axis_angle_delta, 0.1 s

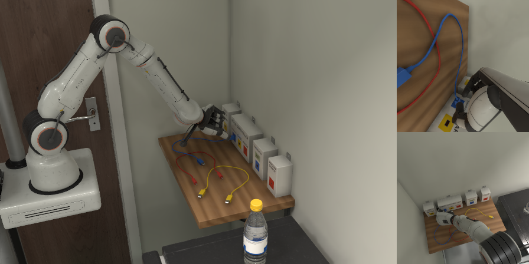R 735 217 57, 82 -9 -56, 0 99 -17, 9, tips 30 45 156, 25 86 156, 9 64 91, -14 60 80, -31 59 73. Base. Camera 176 -1283 936, 24 85 -47, 95 -30 -4

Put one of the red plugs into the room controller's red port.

position: -1.5 0.0 1.6; rotation: -0.87 0.50 0.06 0.1; gripper: 1.2; thumb: -0.4 -0.3 -0.1; index: -0.1 0.5 0.0; middle: 0.0 -0.2 1.1; ring: 0.0 -0.3 0.8; little: 0.1 -0.3 0.8
base: 0.0 0.0 0.0
